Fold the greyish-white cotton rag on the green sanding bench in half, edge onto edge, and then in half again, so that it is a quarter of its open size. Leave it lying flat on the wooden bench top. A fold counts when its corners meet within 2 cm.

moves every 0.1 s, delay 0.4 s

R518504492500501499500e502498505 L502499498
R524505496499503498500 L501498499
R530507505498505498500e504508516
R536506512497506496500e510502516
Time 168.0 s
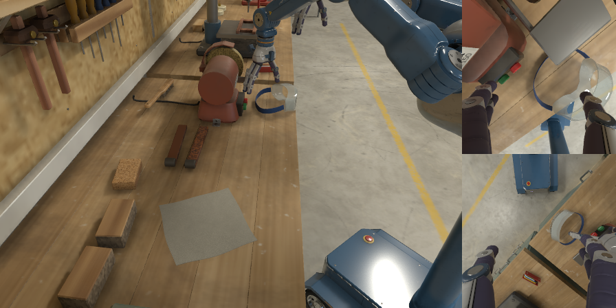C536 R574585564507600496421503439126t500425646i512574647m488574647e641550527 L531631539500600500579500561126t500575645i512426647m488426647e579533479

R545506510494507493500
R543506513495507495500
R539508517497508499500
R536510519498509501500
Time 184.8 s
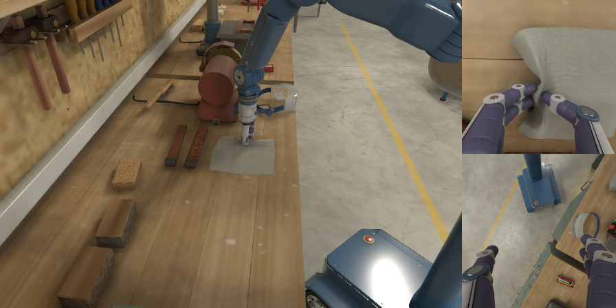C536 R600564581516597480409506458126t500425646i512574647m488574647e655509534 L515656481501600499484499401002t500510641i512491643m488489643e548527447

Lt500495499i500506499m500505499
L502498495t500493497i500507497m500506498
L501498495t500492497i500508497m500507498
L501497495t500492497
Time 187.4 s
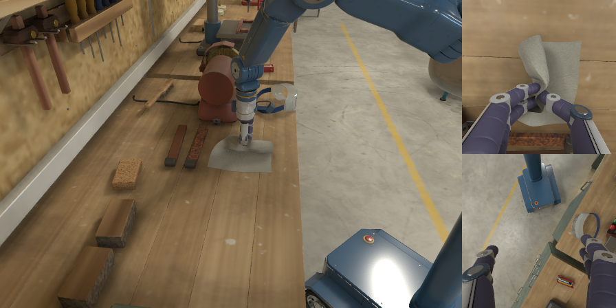C536 R600564581516597480409506458126t500425646i512574647m488574647e655509534 L513646464501600499486499401000t500507643i512494646m488494645e545523420

L503507487t500496497i500504497m500502498
L503502489t500512501i500488500m500488501
L503498490t500524502i500476501m500477502
L503496490t500526503i500474502m500476502
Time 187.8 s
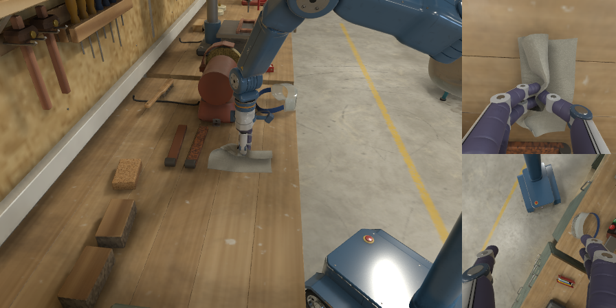C536 R600564581516597480409506458126t500425646i512574647m488574647e655509534 L513652460501600499487499401000t500507643i512494646m488494645e544527419

L504496490t500517502i500483501m500484501
L504496490t500507500
L504497490
L503496489
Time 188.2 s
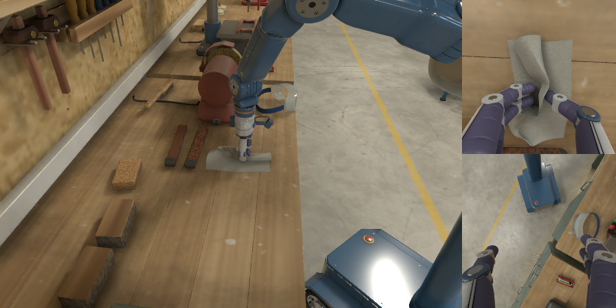C536 R600564581516597480409506458126t500425646i512574647m488574647e655509534 L512653458501600499487499401033t500526645i512476647m488476647e544528418

L503496489
L504496489
L504496488
L503496487
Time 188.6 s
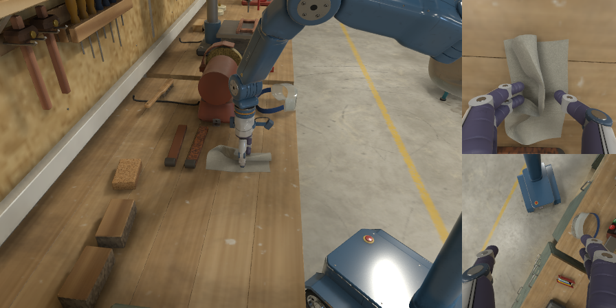C536 R600564581516597480409506458126t500425646i512574647m488574647e655509534 L512653457501600499487499401047t500533645i512469647m488469647e544529415

L503496484
L503495481
L503493479
L503491478
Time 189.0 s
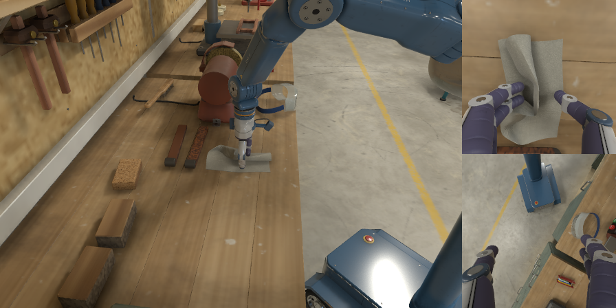C536 R600564581516597480409506458126t500425646i512574647m488574647e655509534 L512653454501600499487499401047t500533645i512468647m488468647e544530412

L503489477
L503489476
L503489475499500499500
L504491474498500499500
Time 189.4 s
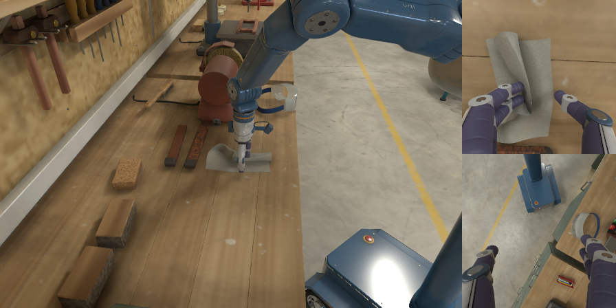C536 R600564581516597480409506458126t500425646i512574647m488574647e655509534 L511652449501600499487499401047t500533645i512468647m488468647e546533402

L504492473497500498500
L504492473495500496500
L503489473493500495500
L504485476493500495500
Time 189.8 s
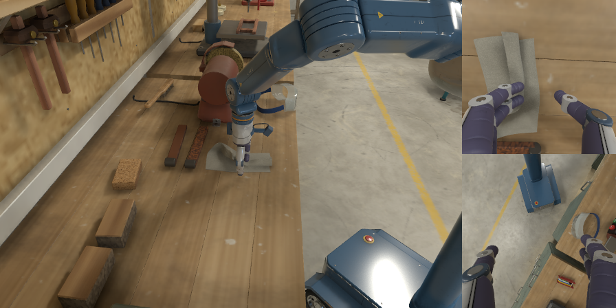C536 R600564580516597480409506458126t500425646i512574647m488574647e655509534 L510650442501600498487498401047t500533645i512468647m488468647e549540389

L505483481495500496500
L505482486497501497500
L506480491499509497500
L507477496500519497500
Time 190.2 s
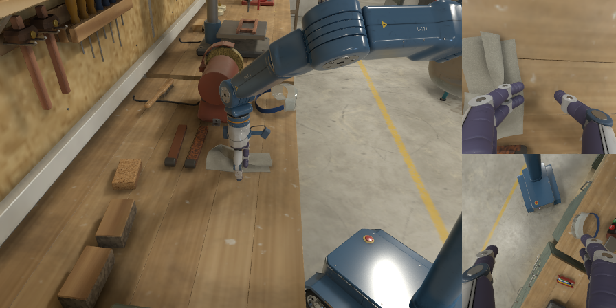C536 R600564581516597480409506458126t500425646i512574647m488574647e655509534 L509649435507599490486491401047t500533645i512468647m488468647e549541388

L509479502503527498500
L509484506505530499500
L510488508506532499500
L510490509507532500500
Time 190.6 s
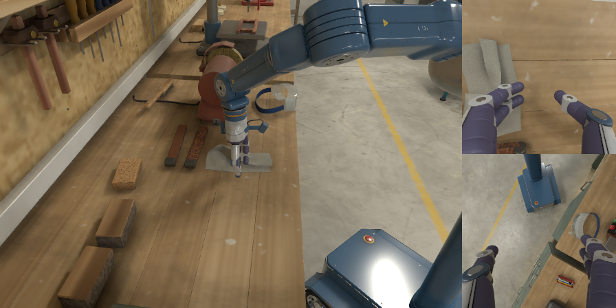C536 R600564580516597480409506458126t500425646i512574647m488574647e655509534 L509643435509599487473490404047t500533645i512468647m488468647e550540388

L509492510508532501500
L509493510508532501500
L509495511505532501500
L509496512503533500500
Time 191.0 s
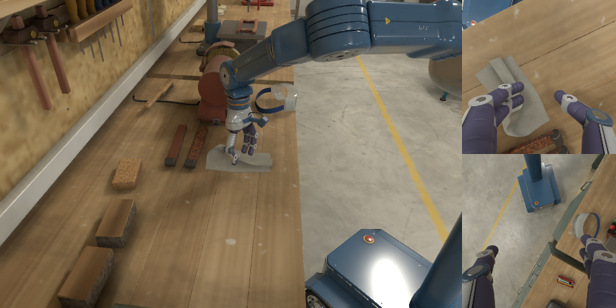C536 R600564581516597480409506458126t500425646i512574647m488574647e655509534 L510639443504600492433497425047t500533645i512468647m488468647e550538388

L508497514501533500500
L506497514501532499500
L506498511501528499500
L505498508501522499500
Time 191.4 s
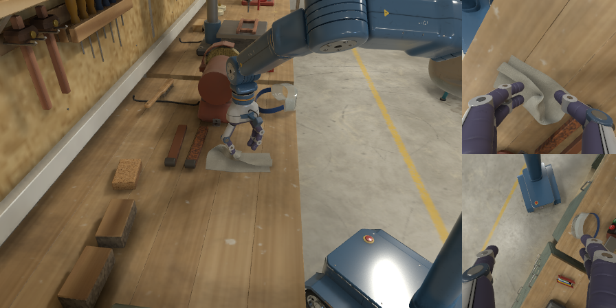C536 R600564580516597481409506458126t500425646i512574647m488574647e655509534 L511639452501600499407500464047t500533645i512468647m488468647e548532394

L505498502501515500500
L505497499500509500500
L505497495500504499500
hold
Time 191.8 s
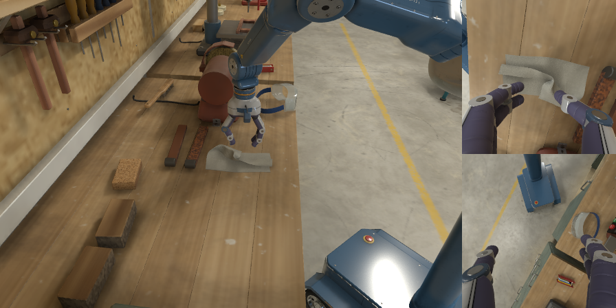C536 R600564581516597480409506458126t500425646i512574647m488574647e655509534 L512640460501600499400501507047t500533645i512468647m488468647e547524408

L503497493
hold
hold
hold
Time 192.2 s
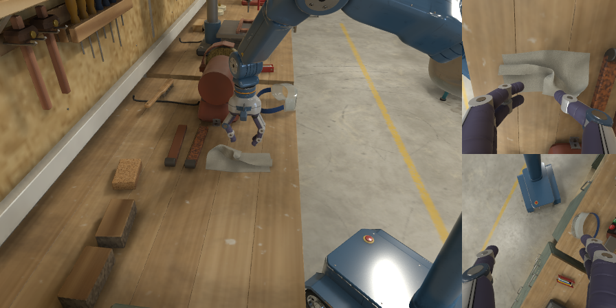C536 R600564581516597480409506458126t500425646i512574647m488574647e655509534 L512640461501600500401501513047t500533645i512468647m488468647e547523410

hold
hold
L504496492
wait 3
L502498494499492500500t500511500i500489500m500489500
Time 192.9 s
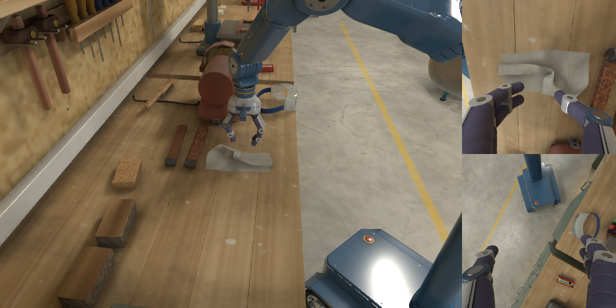C536 R600564581516597480409506458126t500425646i512574647m488574647e655509534 L512640461501600500401501513047t500533645i512468647m488468647e547523410

L500498495499482500500
L497498497499474500500
L495499498500469501500
L495500498500467501500
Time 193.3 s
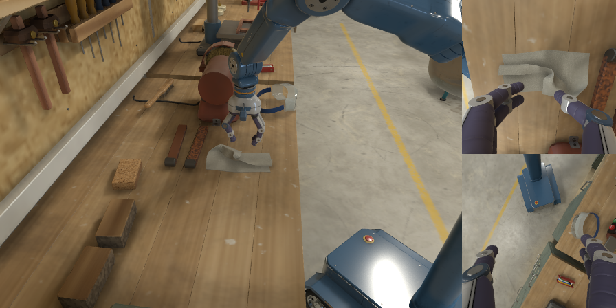C536 R600564581516597480409506458126t500425646i512574647m488574647e655509534 L512640461501600500400501509051t500535645i512467647m488467647e547523411

L495500497499466500500
L494500497499465500500
L495500498500466500500
L495500499500465500500
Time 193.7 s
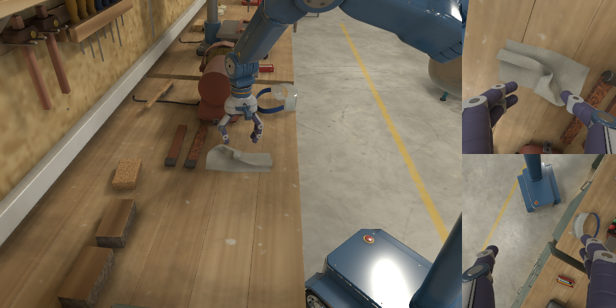C536 R600564581516597480409506458126t500425646i512574647m488574647e655509534 L509640463501600500405501468068t500544645i512458647m488458647e546522415

L494500499499466501500
L495501499496466503500
L495501499492466504500
L496501499490470504500
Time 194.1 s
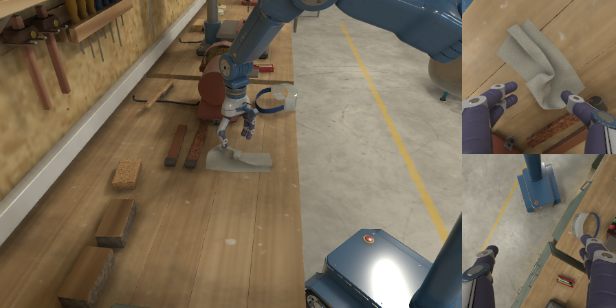C536 R600564581516597480409506458126t500425646i512574647m488574647e655509534 L505642465501600500432501426069t500544645i512458647m488458647e546523421

L497501500490475503500
L498501499491482502500
L499500498491488502500
L500499496494493501500
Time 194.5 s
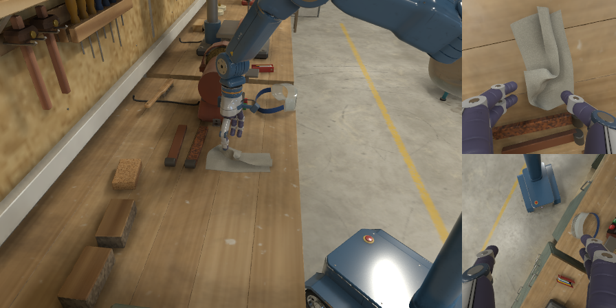C536 R600564581516597481409506458126t500425646i512574647m488574647e655509534 L502643466498600491473491404069t500544645i512458647m488458647e546523432

hold
hold
L501497495
L501498495498500501500
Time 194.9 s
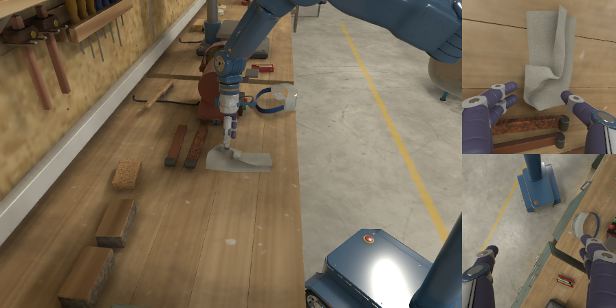C536 R600564581516597481409506458126t500425646i512574647m488574647e655509534 L500644467499598479493479402069t500544645i512458647m488458647e547526442

L500503496494500501500
L500509497490500501500
L500513497489499501500
L500512497490499501500
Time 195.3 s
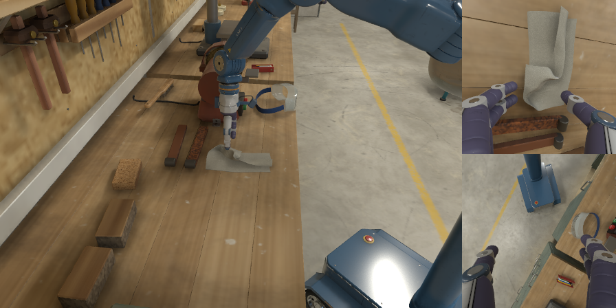C536 R600564581516597480409506458126t500425646i512574647m488574647e655509534 L500644467499598479493479403069t500544645i512458647m488458647e547526442

L501508493493500501500
L501503489496500501500
L501500486
L501498485t500499500i500501500m500501500
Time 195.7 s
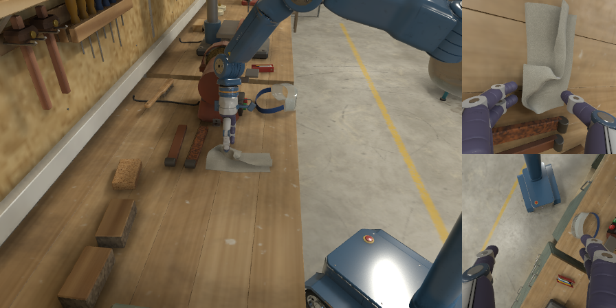C536 R600564581516597480409506458126t500425646i512574647m488574647e655509534 L499649467499594465493465406069t500544645i512458647m488458647e548533452

L501498485500501501500t500495500i500503500m500503500
L501496486500502501500t500491500i500507500m500507500
L501493488499507500500t500486499i500510499m500510499
L502491490499510500500t500486498i500511499m500511499
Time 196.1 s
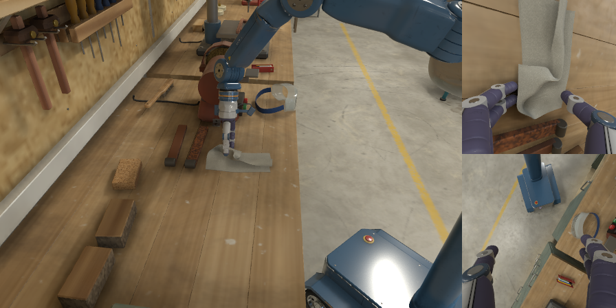C536 R600564581516597480409506458126t500425646i512574647m488574647e655509534 L500651464498593462493462408069t500544645i512458647m488458647e548534452

L502492493499508501500t500503500i500499500m500499500
hold
hold
Li500498500m500498500
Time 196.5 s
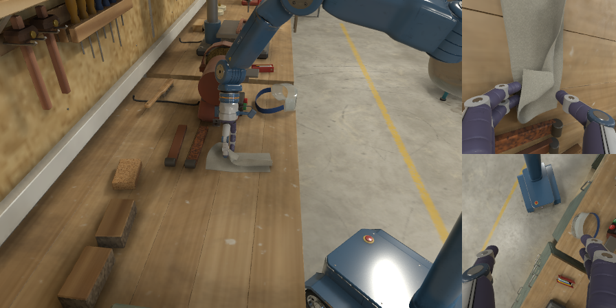C536 R600564581516597480409506458126t500425646i512574647m488574647e655509534 L499650461495593463485463409046t500530644i512467646m488467646e547531448

hold
L502498496500500500500
hold
hold
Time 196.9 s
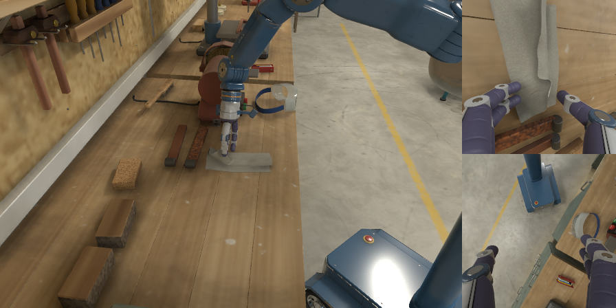C536 R600564581516597480409506458126t500425646i512574647m488574647e655509534 L499649460493593463482462409057t500538645i512463647m488463646e547530447

hold
hold
L501495495502499500500t500498500i500502500m500502500
L502491495505502499500t500495500i500505500m500505500
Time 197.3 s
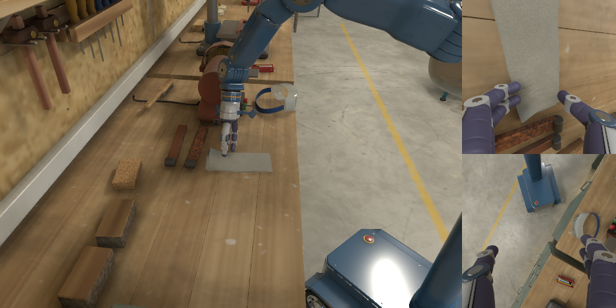C536 R600564581516597480409506458126t500425646i512574647m488574647e655509534 L499649461493593463482463409057t500538645i512463647m488463646e547530447

L504488494508512498500
L505487494510524497500t500498500i500502500m500502500
L507487494510530495500t500493499i500505499m500505499
L508488494510532494500t500498500i500502500m500502500
L509489495509532493500t500493499i500506499m500506499
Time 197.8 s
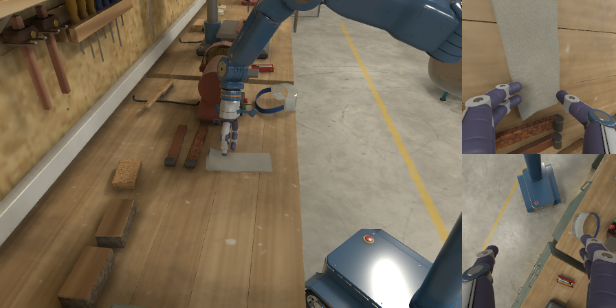C536 R600564581516597480409506458126t500425646i512574647m488574647e655509534 L500647461493595471475470408050t500534645i512467647m488467647e546527441

L510490496508533492500t500502501i500499501m500499501
L511491496507533491500
L511492496506533491500
L512493497503533493500
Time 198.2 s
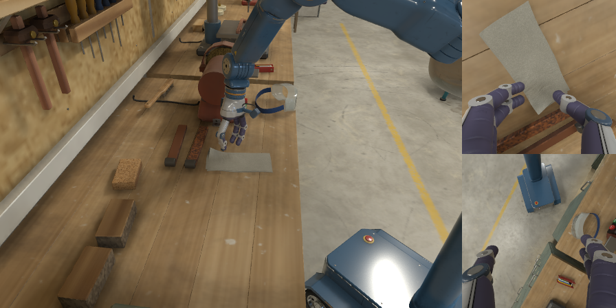C536 R600564581516597480409506458126t500425646i512574647m488574647e655509534 L502642462492599491430489430041t500529645i512471646m488471646e546522425

L513493497500533497500
L513494497499529499500
L512495497500524500500
L509496496500518500500
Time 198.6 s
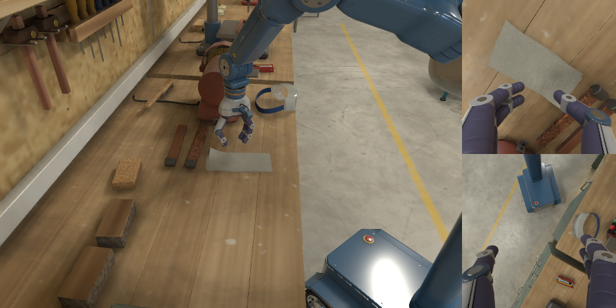C536 R600564580516597480409506458126t500425646i512574647m488574647e655509534 L506641463501600500404501470046t500532646i512469647m488469647e546523417

L507497494499512500500
hold
hold
L504497494500500500500
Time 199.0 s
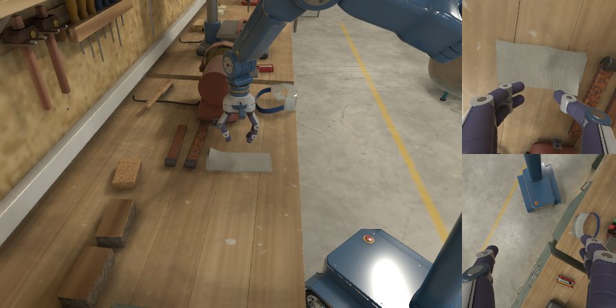C536 R600564581516597480409506458126t500425646i512574647m488574647e655509534 L509640464501600500400501500046t500532646i512469647m488469647e546522416

hold
hold
L498500493
L491504493
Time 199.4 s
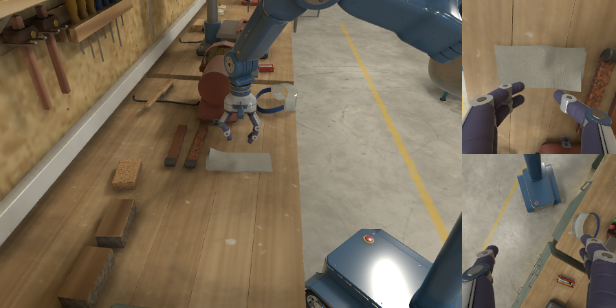C536 R600564581516597480409506458126t500425646i512574647m488574647e655509534 L509640464501600500400501506046t500532646i512469647m488469647e546521417

L485509493500498500500
L483512494
L483514494
L486515494499499500500
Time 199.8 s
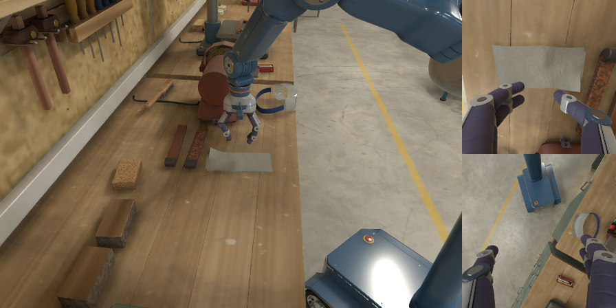C536 R600564581516597480409506458126t500425646i512574647m488574647e655509534 L507641464501600500400501506046t500532646i512469647m488469647e546522418

L490516495
L495514495500498501500
L499511495
L501507495
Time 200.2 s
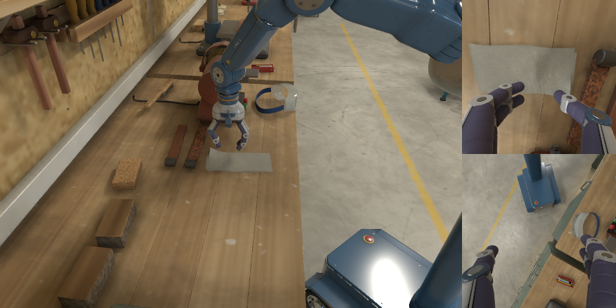C536 R600564581516597481409506458126t500425646i512574647m488574647e655509534 L499648463502600500400502504046t500532646i512469647m488469647e544528427

L502503495
L503501494
L503500494t500501500i500499499
L502499494t500501500
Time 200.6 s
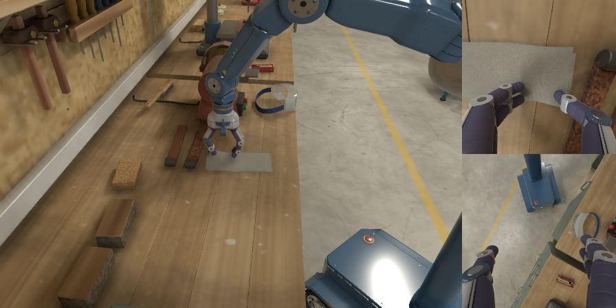C536 R600564581516597480409506458126t500425646i512574647m488574647e655509534 L497654463501600500400501503046t500532646i512469647m488469647e543532432

L502493494
L505487494
L519483493
L534484492
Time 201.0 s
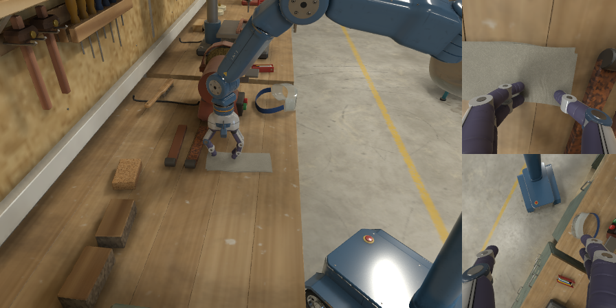C536 R600564581516597480409506458126t500425646i512574647m488574647e655509534 L497654464501600500400501503046t500532645i512469646m488469647e543533432

L542492492
L540502492499500499500
L527509492499500500500
L512510493
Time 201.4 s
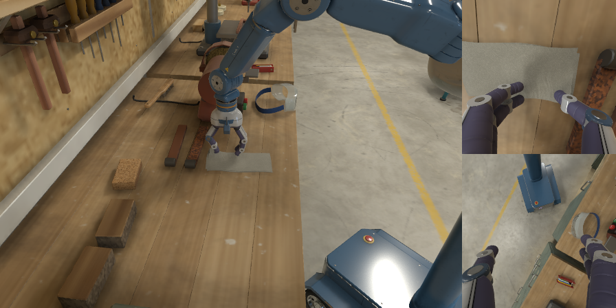C536 R600564581516597480409507458126t500425646i512574647m488574647e655509534 L505650463501600501400501503047t500533645i512468646m488469647e544527425

L504507494
L503503494
L504501494
L505503495i500500501
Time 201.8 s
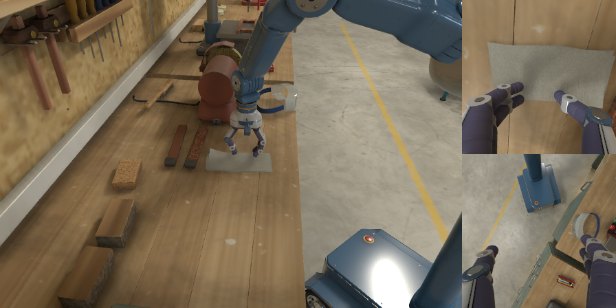C536 R600564581516597480409506458126t500425646i512574647m488574647e655509534 L513653463500600500400500503047t500533645i512468646m488469647e544527423

L509503497499500500500i500500501m500499500
L515503499499501500500
L524503503499502500500
L533503506499503500500t500498500m500496501
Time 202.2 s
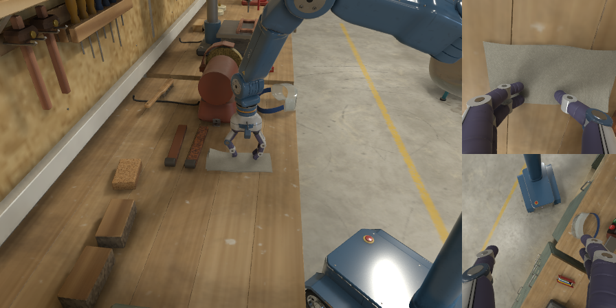C536 R601564580516597480409506458126t500425646i512574647m488574647e655509534 L514655463500600500400500503047t500534645i512469646m488470646e544528425

L538503507499505500500i500495502m500495501
L538503507499506500500t500497500i500494502
L537504507500506500500t500496500i500493502m500494501
L537504506500506500500i500492502
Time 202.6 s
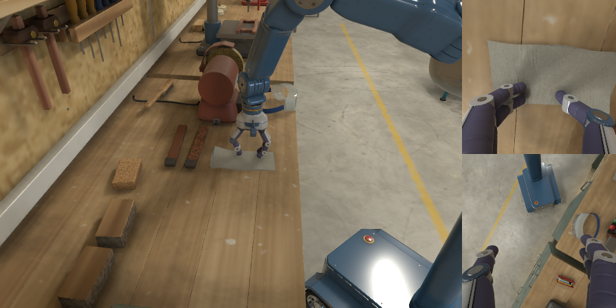C536 R600564580516597480409506458126t500425646i512574647m488574647e655509534 L521655467500600500400500504046t500535645i512472646m488471646e545525428

L535504504500505500500
L530504503500505500500i500491503m500494502
L523505500t500498501i500491502
L518504498500503500500i500490502
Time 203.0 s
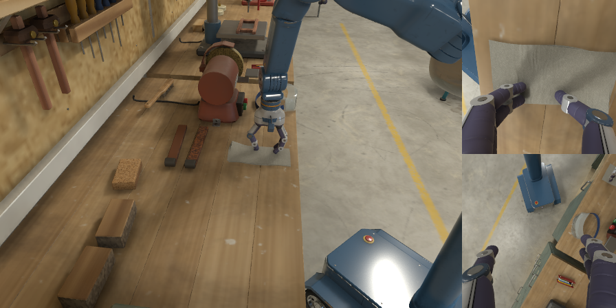C536 R600564580516597480409506458126t500425646i512574647m488574647e655509534 L535655473500600500400500510045t500533645i512472646m488469646e547521438

L512497495
L508489493
L507479490500500500500t500500499m500499500
L509472486500500499500t500501499i500503499m500503499
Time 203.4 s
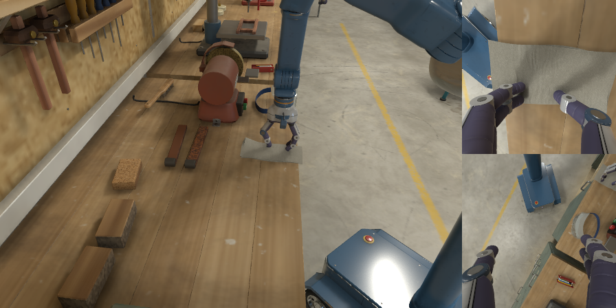C536 R600564581516597480409506458126t500425646i512574647m488574647e655509534 L543654476500600499401500514046t500532646i512469646m488468647e550519445

L514476479t500502500i500506499m500504499
L518484475499501500500t500502500i500506499
L515493478t500501500
L510497484
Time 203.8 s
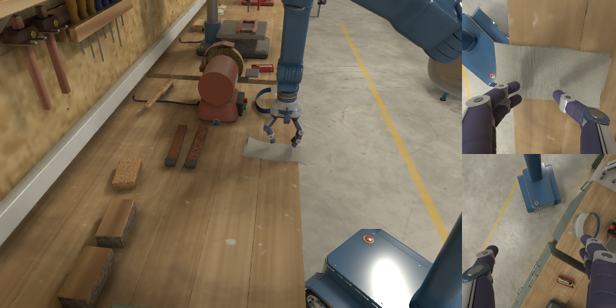C536 R600564581516597480409507458126t500425646i512574647m488574647e655509534 L545647475501600500401501512050t500531646i512462648m488465647e551514438

L505499489
hold
L504500492
hold
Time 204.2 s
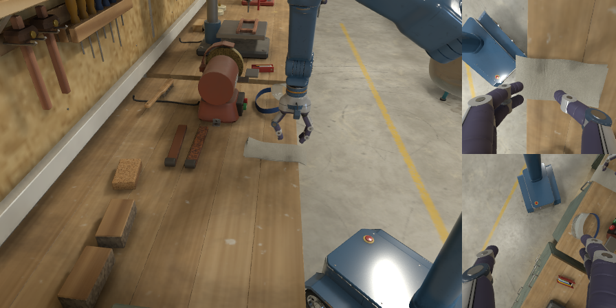C536 R600564580516597480409506458126t500425646i512574647m488574647e655509534 L550643470501600500401501513048t500533646i512468647m488468647e549514426

hold
hold
hold
hold
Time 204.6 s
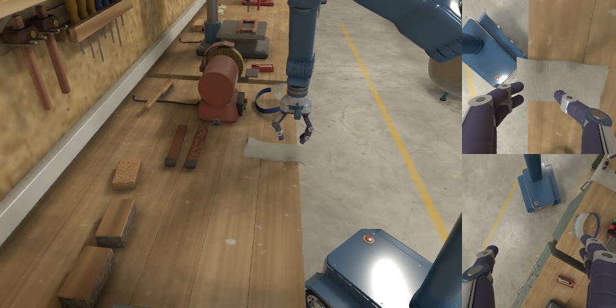C536 R600564581516597480409506458126t500425646i512574647m488574647e655509534 L550643469501600499401501513048t500533646i512468647m488468647e549514425

L503500492
hold
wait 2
L518505489500501503500t500512500i500489500m500489500
L531510487500501507500t500515500i500485500m500485500
